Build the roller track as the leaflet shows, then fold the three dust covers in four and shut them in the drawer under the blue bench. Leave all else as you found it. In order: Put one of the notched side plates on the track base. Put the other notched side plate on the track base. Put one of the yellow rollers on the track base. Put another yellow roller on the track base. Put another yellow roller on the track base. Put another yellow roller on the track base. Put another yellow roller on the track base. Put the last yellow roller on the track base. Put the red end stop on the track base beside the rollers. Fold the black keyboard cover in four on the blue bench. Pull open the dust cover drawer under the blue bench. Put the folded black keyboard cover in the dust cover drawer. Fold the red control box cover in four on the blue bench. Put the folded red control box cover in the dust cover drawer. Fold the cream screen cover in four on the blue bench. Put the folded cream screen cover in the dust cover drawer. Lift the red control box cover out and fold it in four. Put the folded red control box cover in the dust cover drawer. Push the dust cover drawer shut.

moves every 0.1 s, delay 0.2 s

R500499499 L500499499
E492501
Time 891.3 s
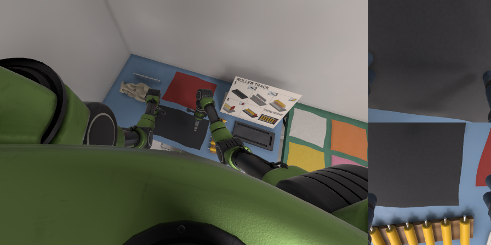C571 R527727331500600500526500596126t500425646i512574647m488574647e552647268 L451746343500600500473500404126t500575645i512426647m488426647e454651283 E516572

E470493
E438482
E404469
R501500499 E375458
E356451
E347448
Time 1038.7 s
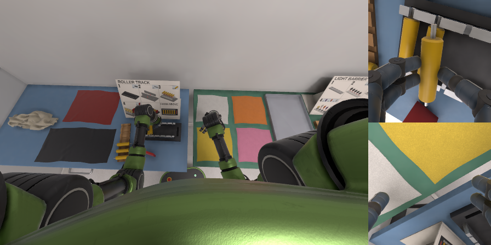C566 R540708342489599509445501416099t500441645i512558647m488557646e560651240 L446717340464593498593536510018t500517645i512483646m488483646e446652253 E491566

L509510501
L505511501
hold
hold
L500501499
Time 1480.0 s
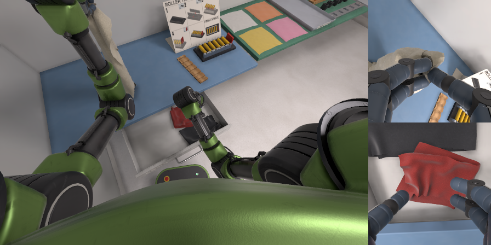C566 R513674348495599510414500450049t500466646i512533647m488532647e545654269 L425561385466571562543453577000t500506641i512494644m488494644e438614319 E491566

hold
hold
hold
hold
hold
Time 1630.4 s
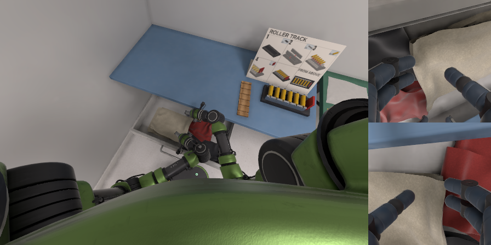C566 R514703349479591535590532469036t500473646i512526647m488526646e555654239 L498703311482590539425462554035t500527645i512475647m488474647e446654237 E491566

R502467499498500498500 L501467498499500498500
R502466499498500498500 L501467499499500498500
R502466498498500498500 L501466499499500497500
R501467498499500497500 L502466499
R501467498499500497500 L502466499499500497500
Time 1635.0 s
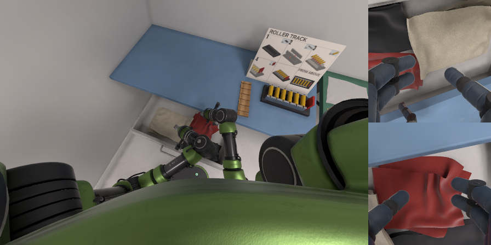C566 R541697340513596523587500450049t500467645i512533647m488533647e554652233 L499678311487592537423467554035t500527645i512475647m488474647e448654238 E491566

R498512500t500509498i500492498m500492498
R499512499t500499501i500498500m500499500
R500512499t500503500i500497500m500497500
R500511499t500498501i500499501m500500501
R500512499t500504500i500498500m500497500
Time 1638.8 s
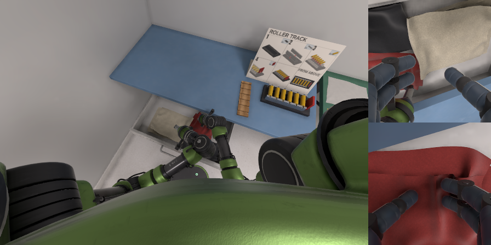C566 R538718342517596521583497445026t500478645i512521647m488521646e555653235 L499678311487592537423467554035t500527645i512475647m488474647e448654239 E491566

Rt500494503i500504502m500503502
Rt500491505i500505503m500506503
Rt500492504i500505502m500505503
R499500499499501499500t500500501i500499500m500500501
Rt500504499i500496499m500499500
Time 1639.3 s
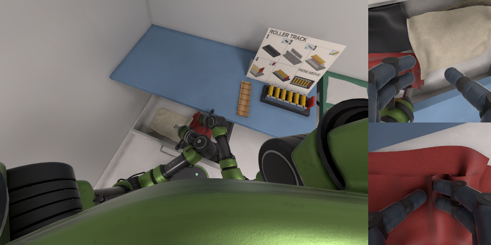C566 R538718342517596522583498445013t500485644i512515646m488514645e555653235 L499678311487592537423467554035t500527645i512475647m488474647e448654238 E491566

Rt500502500i500499500m500500501
Rt500505498i500497499m500497499
R500500499t500499501i500501501m500500501
Rt500502500i500499500
Rt500506498i500495498m500496499
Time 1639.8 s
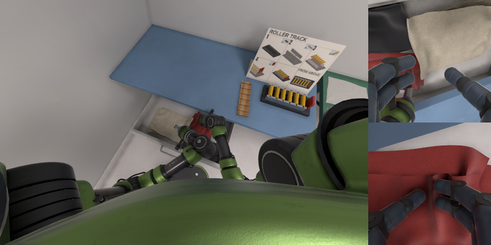C566 R538718341518596520583496444009t500487644i512513646m488513645e556653236 L499678311487592537423467554035t500527645i512475647m488474647e448654238 E491566

Rt500501500i500499500m500499501
Rt500501500i500499500m500499500
Rt500507497i500494498m500494498
Rt500501500i500499500m500499500
Rt500507497i500494498m500494498
Rt500498501i500502501m500502501
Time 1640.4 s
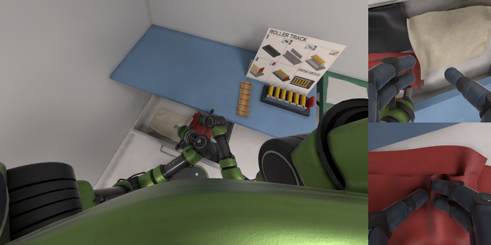C566 R538718341518596520583496444002t500491644i512510645m488510645e556653236 L499678311487592537423467554035t500527645i512475647m488474647e448654239 E491566

Rt500504498i500497499m500497499
Rt500509496i500492497m500493497
Rt500510495m500492497
Rt500517491i500486494m500486494
Rt500523486i500481491m500481491
Rt500522486i500483491m500482491
R500499499i500485492m500481491
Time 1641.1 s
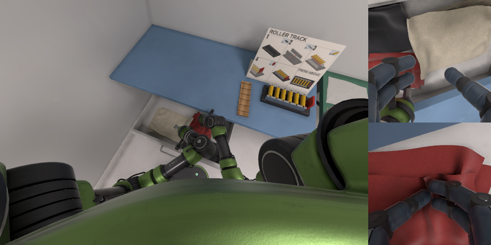C566 R538718341518596520583496444000t500495642i512506644m488507644e556653235 L499678311487592537423467554035t500527645i512475647m488474647e448654238 E491566

hold
hold
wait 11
R500495500
R500491500
R500488499501499501500
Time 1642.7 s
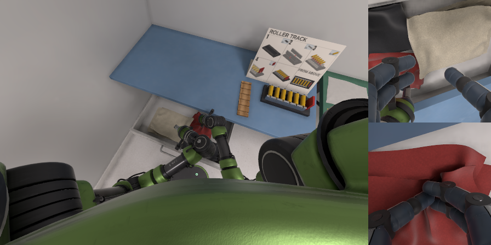C566 R538718341518596520583496444000t500497641i512501643m488506644e556653235 L499678311487592537423467554035t500527645i512475647m488474647e448654238 E491566

R500488499
R500491499
R499494499
hold
hold
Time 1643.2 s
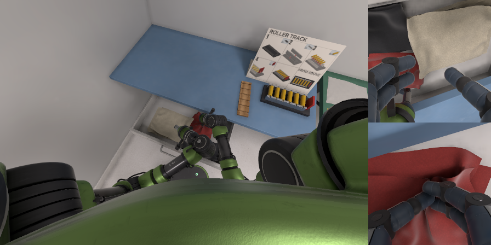C566 R538715341517596521583498445000t500497641i512501643m488506644e555653235 L499678311487592537423467554035t500527645i512475647m488474647e448654238 E491566

hold
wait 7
R500497499 L499497499
R500490499e500491500 L499490499e500491500
R500481499e500482500 L499481499e500482500
R500472499e500474500 L500472499e500474500
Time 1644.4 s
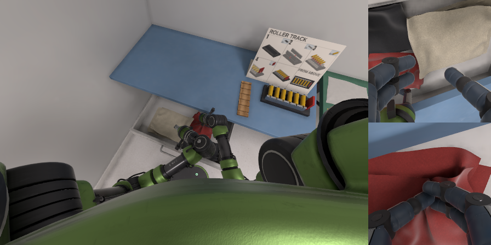C566 R538714341517596521583498445000t500497641i512501643m488506644e556653235 L499678311487592537423467554035t500527645i512475647m488474647e448654238 E491566

R500467499e500471500 L500467499e501471501
R500466499e500471500 L500466499e501471501
R500468499e500471500 L500468499e501471500
R500470499e500471500 L499470499e500471500
R500470500e500471500 L499470499e500471500
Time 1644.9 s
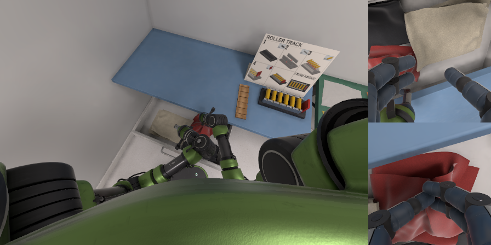C566 R538711344517596521583498445000t500497641i512501643m488506644e555652237 L499675314487592537423467554035t500527645i512475647m488474647e448654242 E491566

R499470500e500471500 L499471499e500471500
R499472500e500471500 L500472499e500471500
R499477499e500471500 L500477499e499471499
R500485499e500479500 Le499479499
hold
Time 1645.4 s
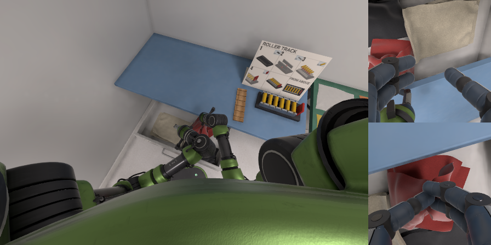C566 R538713344517596522584498445000t500497641i512501643m488506644e556654238 L499677313487592537422467554035t500527645i512475647m488474647e449656241 E491566

R500497499
hold
hold
hold
hold
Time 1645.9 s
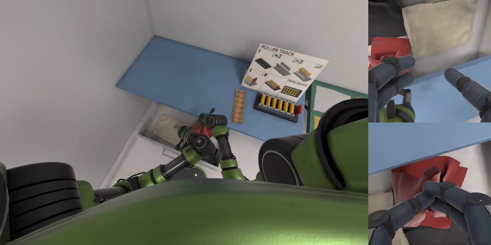C566 R541713343517596521583498445000t500497641i512501643m488506644e558652236 L502677313487592537423467555035t500527645i512475647m488474647e450653240 E491566

hold
R498487500502499500500 L494498501501501497500t500501500i500499499m500499499
R496474500503498499500 L487497504501501495500
R495463501504498499500 L482496506501502494500m500499500
R494460501504497498500 L480496506502502494500i500498500m500499500
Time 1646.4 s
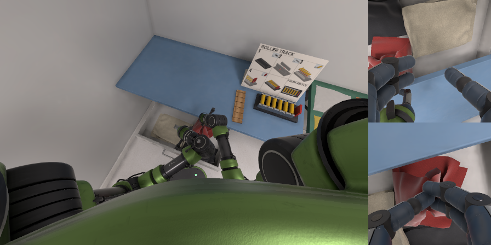C566 R540712343517596522583498445000t500497641i512501643m488506644e558652236 L501677313489592537423468555036t500527645i512475647m488474647e450653240 E491566

R494459502505497498500 L479496506502503493500
R493459503505497498500 L479497506502503493500t500501500m500499500
R491460505505496498500 L480497507502503493500
R489460507506495498500 L480496507502503493500m500499500
R487461508506495497500 L480496507502502493500
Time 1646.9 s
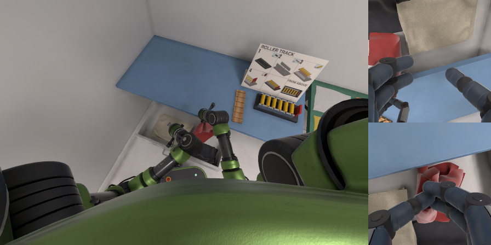C566 R538697344518594529585499448000t500497641i512501643m488507644e559651235 L494676316498592539422474557038t500528645i512473646m488473646e443653236 E491566

R487461509506495497500 L480496508502502493500t500501500i500499500m500499500
R486462510506495497500 L481498509503503493500
R486462510506494497500 L482499510503504494500t500502500i500498500m500498500
R486462510506494497500 L482499511504504494500
R486462510506494497500 L483499511504504494500
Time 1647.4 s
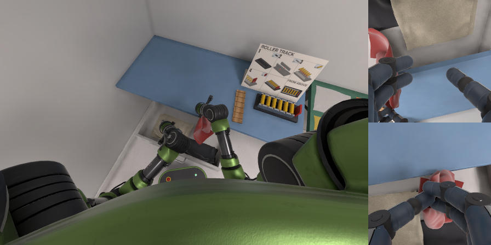C566 R533682348519591537589500454000t500498641i512501643m488507644e559652238 L487675319508591541422480559040t500529645i512472646m488472646e437653229 E491566

R487463511506494497500m500481490 L483499511504504494500
R487463512507494497500 L483499512503504494500t500501500i500499500m500499500
R487463513508493497500 L483500512503504494500
R488464515508492498500 L483500512503503493500t500502500i500498500m500498500
R489464516508491498500 L483500512504504493500t500501500m500499500
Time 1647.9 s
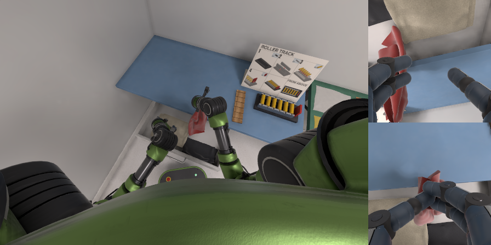C566 R528667353520586546592500462000t500498641i512501643m488507644e558653244 L480675324518588544424484563044t500531645i512470646m488470646e434651222 E491566

R489464517509491498500 L483499512504503493500t500501500m500499500
R489465517509491498500 L483499512504504494500m500499500
R489464517509491498500 L483499512504504494500t500502500i500499500m500498500
R489465517509491498500t500519488 L484500513504504493500
R490464517509491498500 L484501513504503493500i500498500
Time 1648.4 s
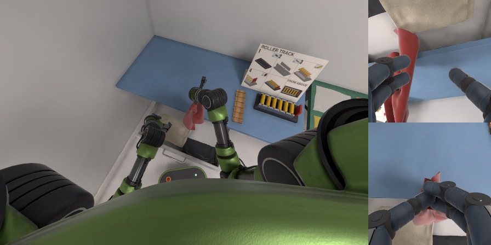C566 R524654360516580558596501472000t500498641i512501643m488507645e556653252 L474675330528584546426488566046t500532645i512469646m488469646e436650216 E491566

R491465517509492497500 L485501514503503492500
R492465517508492497500 L485501514503503492500t500501500i500498500m500499500
R494464518508492498500 L485501514503503492500
R497464519507492499500 L485502514504503492500t500502500i500498500m500498500
R501464520506492500500 L485501515504503492500
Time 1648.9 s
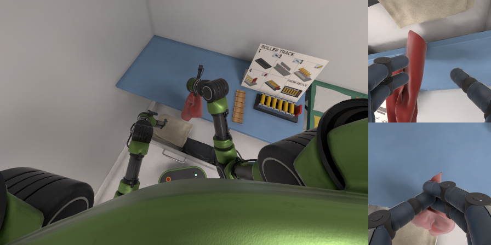C566 R520640367512572568599500484000t500498640i512501643m488507645e553653261 L468675335539579548428493569050t500534645i512467646m488467646e440650214 E491566

R503464520505493500500 L486501515504504492500m500498500
R504464520505493500500 L486501515504504492500
R504464520506493500500 L486502515504503492500t500502500i500498500m500498500
R504464520506493500500 L488502515504503492500
R504464520506493500500 L490502516504503492500t500502500i500498500m500498500
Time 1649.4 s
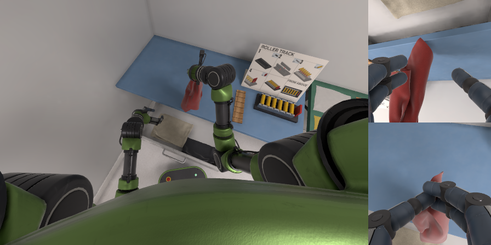C566 R520626376505566575600500494000t500498640i512501643m488507645e550651274 L463676341550572549432498573053t500536645i512466646m488465646e445651216 E491566

R504464520505493500500 L493502517505504492500
R504464521505493500500 L496502518506504493500t500502500i500498500m500498500
R504464521506493500500 L498502519506504493500
R504466519506493500500 L500503518506503493500
R503475513 L500502513
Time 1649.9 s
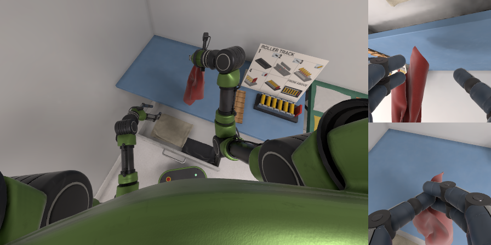C566 R517614385496561579600500505000t500498640i512501643m488507645e546649288 L456679348559563551434501575058t500538645i512463646m488463646e446654221 E491566

R502485507
L500500502
hold
hold
hold
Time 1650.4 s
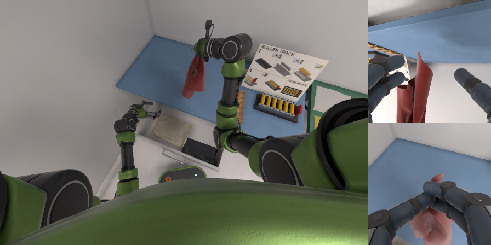C566 R518607389492557581600500510000t500498640i512501643m488507645e547645296 L456680352563557552436501577059t500539645i512463646m488463646e446655224 E491566

hold
hold
hold
hold
hold
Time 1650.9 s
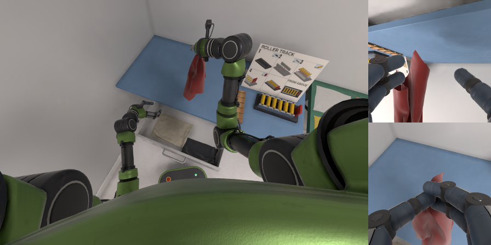C566 R518607389492557582600500510000t500498640i512501643m488507645e547645296 L456680352563557552436501577059t500539645i512463646m488463646e446655224 E491566

hold
hold
hold
hold
hold
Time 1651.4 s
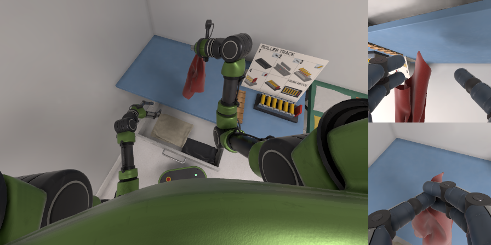C566 R518607389492557582600500510000t500498640i512501643m488507645e547645297 L456680352563557552436501577059t500539645i512463646m488463646e446655224 E491566

hold
hold
hold
hold
hold
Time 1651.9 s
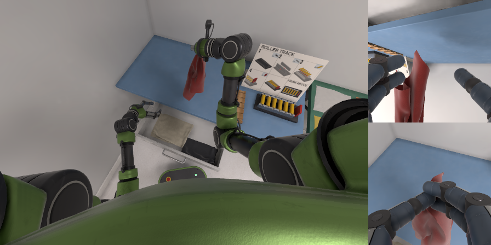C566 R518607389492557582600500510000t500498640i512501643m488507645e547645296 L456680352563557552436501577059t500539645i512463646m488463646e446655224 E491566

hold
hold
hold
hold
hold
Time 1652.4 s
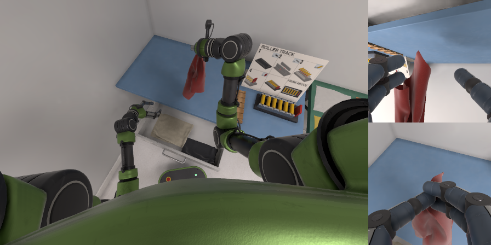C566 R518607389492557582600500510000t500498640i512501643m488507645e547645296 L456680352563557552436501577059t500539645i512463646m488463646e446655224 E491566

hold
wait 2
L502500500
L510503503501499499500
L519506507502497498500t500499500i500501500m500501500
L526508510503495498500
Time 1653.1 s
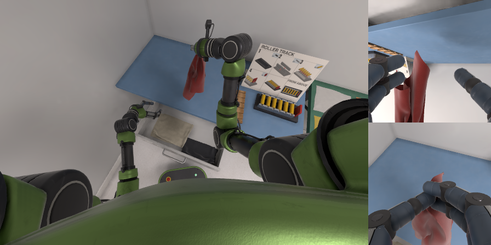C566 R518607389492557582600500510000t500498640i512501643m488507645e547645296 L457680353563557552436501577059t500539645i512463646m488463646e446655224 E491566

L530509512503494498500
L532510512503494497500t500496500i500503500m500503500
L532510512503495497500t500500501i500500501m500500501
L532510512503495497500t500496500i500503500m500503500
L532509512503495497500t500499500i500501500m500501500
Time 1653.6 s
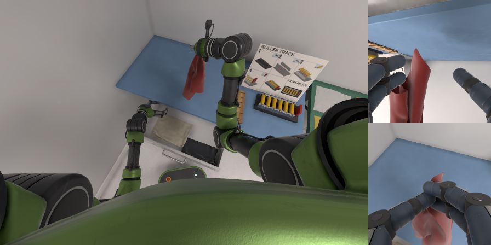C566 R518607389492557582600500510000t500498640i512501643m488507645e547645297 L467684357561554558431500572055t500537645i512464646m488464646e444655225 E491566

L532509512503494497500t500499500
L532510512503494497500
L532509512504494497500
L532510512504494497500i500501500m500501500
L532509512504495497500
